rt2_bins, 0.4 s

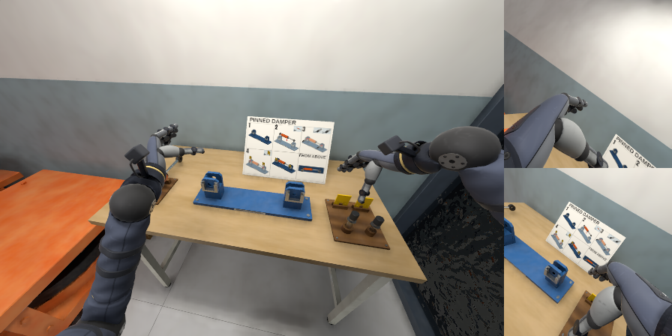R 500 -270 251, 7 23 -97, 100 5 8, 96, tips 15 -12 123, 21 106 124, 4 106 125, -13 107 122, -28 104 102. L 569 201 345, 82 -56 -12, -57 -76 -33, 96, tips 15 12 123, 21 -106 124, 4 -106 125, -13 -107 122, -28 -104 102. Head 1 37. Camera 137 2 569, 80 2 -60, 2 -100 0

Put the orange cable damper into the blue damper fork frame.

0 120 91 106 95 138 110 0 128 128 128 128 128 128 128 128 128 128 128 128 128 128 128 128 128 128 128 128 128 0 128 128 128 128 128 128 128 128 128 128 128 128 128 128 128 128 128
